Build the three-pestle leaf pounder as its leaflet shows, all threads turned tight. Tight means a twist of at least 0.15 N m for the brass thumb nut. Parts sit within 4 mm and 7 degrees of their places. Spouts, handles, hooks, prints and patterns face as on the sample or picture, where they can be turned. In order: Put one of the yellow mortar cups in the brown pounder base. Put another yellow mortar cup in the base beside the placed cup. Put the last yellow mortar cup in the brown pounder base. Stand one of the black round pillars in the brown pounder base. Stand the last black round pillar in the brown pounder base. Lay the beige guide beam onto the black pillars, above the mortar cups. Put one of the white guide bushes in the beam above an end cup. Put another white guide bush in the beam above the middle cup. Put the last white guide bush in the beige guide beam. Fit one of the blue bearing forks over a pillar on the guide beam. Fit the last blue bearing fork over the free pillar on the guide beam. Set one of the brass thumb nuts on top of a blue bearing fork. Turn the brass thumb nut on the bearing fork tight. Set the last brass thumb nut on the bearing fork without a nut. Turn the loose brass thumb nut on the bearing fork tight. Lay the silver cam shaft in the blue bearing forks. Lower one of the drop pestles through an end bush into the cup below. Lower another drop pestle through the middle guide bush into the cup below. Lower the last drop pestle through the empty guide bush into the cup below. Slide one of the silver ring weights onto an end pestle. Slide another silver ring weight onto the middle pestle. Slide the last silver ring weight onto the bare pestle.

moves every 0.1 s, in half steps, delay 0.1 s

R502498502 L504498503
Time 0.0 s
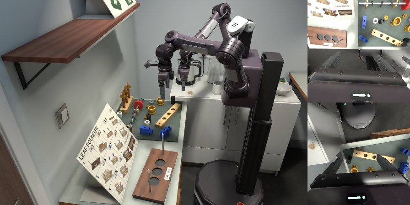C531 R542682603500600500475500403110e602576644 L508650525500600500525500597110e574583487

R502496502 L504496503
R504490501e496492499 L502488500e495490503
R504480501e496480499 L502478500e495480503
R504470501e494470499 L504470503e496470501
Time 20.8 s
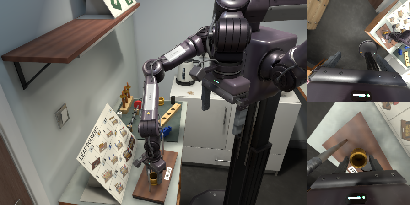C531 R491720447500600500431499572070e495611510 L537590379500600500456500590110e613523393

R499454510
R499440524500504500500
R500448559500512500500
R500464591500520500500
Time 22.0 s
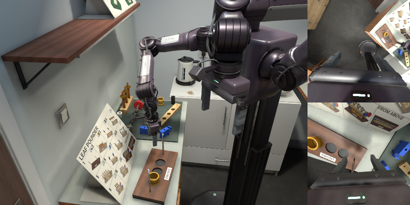C531 R489702496499600500474500597073e490599560 L537590379500600500456500590110e613523393

R500502607500534500500
R500502607502534498500
R500502605502534500500
R500504607500534500500
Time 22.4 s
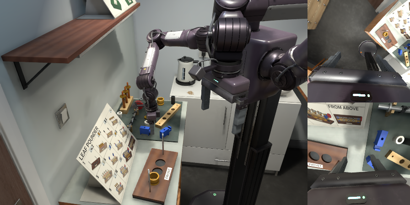C531 R489702520500600500500500600073e500596581 L537590380500600500456500590110e612523393

R500506605500534500500
R500506605500532500500
R500506605500532500500
R500506607500534500500
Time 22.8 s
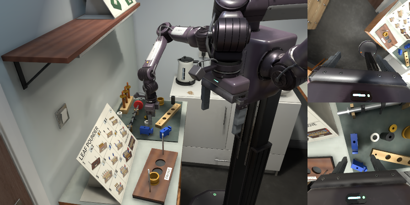C531 R488704544500600500526500597073e514591596 L537590380500600500456500590110e612523393

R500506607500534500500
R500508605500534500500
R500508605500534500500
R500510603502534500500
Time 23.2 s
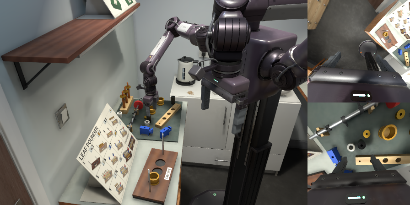C531 R488706567500600499550500587073e527586604 L537590380500600500456500590110e612523393

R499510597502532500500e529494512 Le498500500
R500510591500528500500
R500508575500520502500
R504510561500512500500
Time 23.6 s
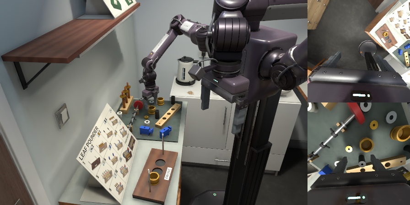C531 R487708588500600500569500573073e534584607 L537590380500600500456500590110e612523393

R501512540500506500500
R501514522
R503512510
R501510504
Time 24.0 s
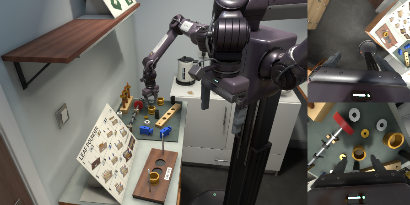C531 R487712596500600500571500570073e534584607 L537590380500600500456500590110e612523393

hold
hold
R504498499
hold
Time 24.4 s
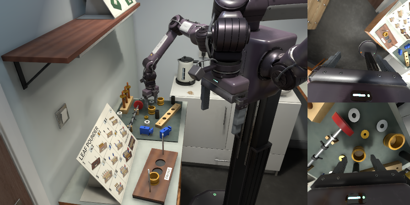C531 R487713597500600500571500570073e533584607 L537590380500600500456500590110e612523393

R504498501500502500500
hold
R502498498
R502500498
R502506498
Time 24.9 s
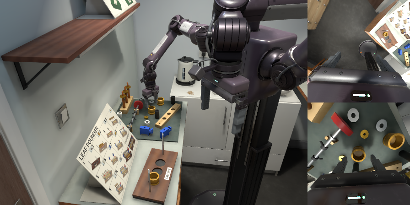C531 R487713597500600500572500569073e533584607 L537590380500600500456500590110e612523393

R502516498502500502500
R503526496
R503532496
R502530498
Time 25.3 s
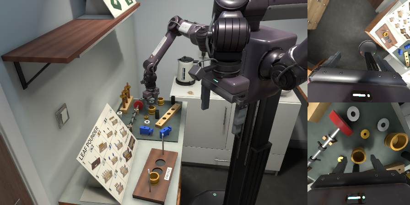C531 R487717597499600500572500570073e530585606 L537590380500600500456500590110e612523393

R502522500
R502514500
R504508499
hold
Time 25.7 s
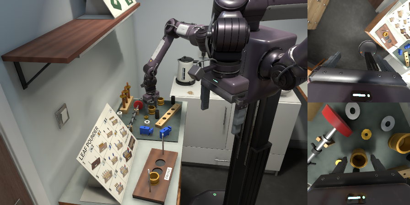C531 R487722597500600500572500570073e526588604 L537590380500600500456500590110e612523393

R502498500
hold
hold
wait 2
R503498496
